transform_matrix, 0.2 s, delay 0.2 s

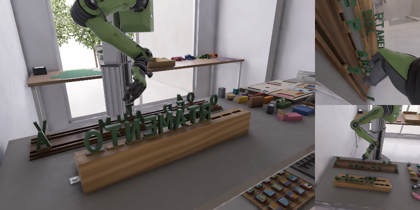R 127 -522 93, -54 -45 -71, 64 -77 0, 15, tips 15 26 124, 15 67 125, 6 44 74, -10 40 66. Base. Camera 385 -1235 321, -18 93 -32, 98 18 -3
matrix: 0.540 0.643 -0.542 0.127 0.458 -0.766 -0.451 -0.522 -0.705 -0.005 -0.709 0.093; gripper: 0.015; thumb: 0.015 0.026 0.124; index: 0.015 0.067 0.125; middle: 0.006 0.044 0.074; ring: -0.010 0.040 0.066
base: 0.000 0.000 0.000

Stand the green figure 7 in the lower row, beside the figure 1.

matrix: 0.541 0.645 -0.540 0.126 0.458 -0.764 -0.455 -0.522 -0.706 -0.001 -0.708 0.072; index: 0.015 0.068 0.125
